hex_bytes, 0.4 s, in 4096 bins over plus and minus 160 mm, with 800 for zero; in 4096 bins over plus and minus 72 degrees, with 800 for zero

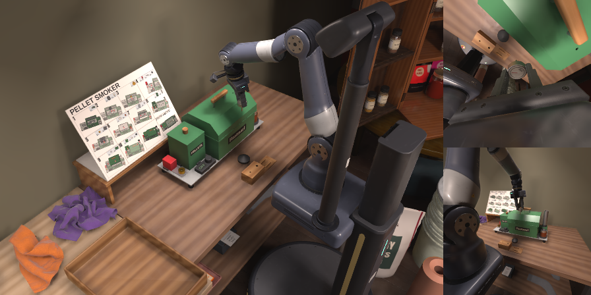R 67 987 1391, 20 98 7, -38 1 93, 38. Base. Camera 1278, -1 66 75, 100 1 0

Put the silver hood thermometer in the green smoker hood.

72CCA07CC800800800BDF800800800
